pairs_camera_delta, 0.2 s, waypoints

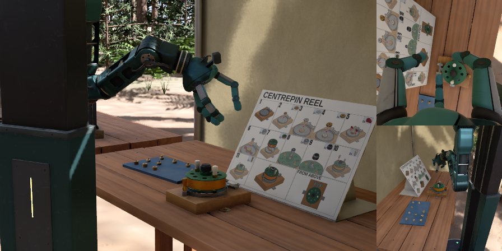R 90 -30 1460, 54 84 -6, -84 53 -13, 61, tips 0 -38 153, 34 20 152, -34 20 152. Base. Camera 477, 1 -98 -18

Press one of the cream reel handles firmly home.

position x=-53 y=+64 z=+48 rotation rx=+11.9 ry=-3.3 rz=+29.0 grip=-36 thumb thumb_x=+0 thumb_y=+15 thumb_z=+0 index index_x=-13 index_y=-7 index_z=+0 middle middle_x=+13 middle_y=-7 middle_z=+0 | base forward=+0 left=+0 turn_left=+0.0
